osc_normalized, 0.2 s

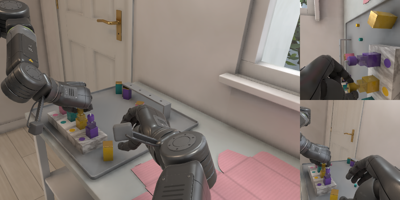R 430 -185 158, -9 71 -70, 66 57 50, 36, tips 15 21 124, 21 72 125, 4 72 125, -12 73 122, -28 75 109. L 455 71 99, 37 60 -71, -87 50 -3, 6, tips 15 -33 124, 15 -62 125, 7 -45 64, -10 -43 57, -22 -42 51. Base. Camera 149 -551 472, 62 65 -44, 74 -68 5

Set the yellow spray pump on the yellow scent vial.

[0.000, 0.000, 0.000, 0.000, 0.000, 0.000, 0.24, 0.000, 0.000, 0.000, 0.000, 0.000, 0.000, 0.000, 0.000, 0.000, 0.000, 0.000, 0.000, 0.000, 0.000, 0.000, 0.000, 0.000, 0.000, 0.000, 0.000, 0.000, 1.00, 0.001, -0.027, -0.006, 0.006, 0.019, -0.006, 0.000, 0.000, -0.008, 0.000, 0.000, 0.000, 0.000, 0.000, 0.000, 0.000, 0.000, 0.000]
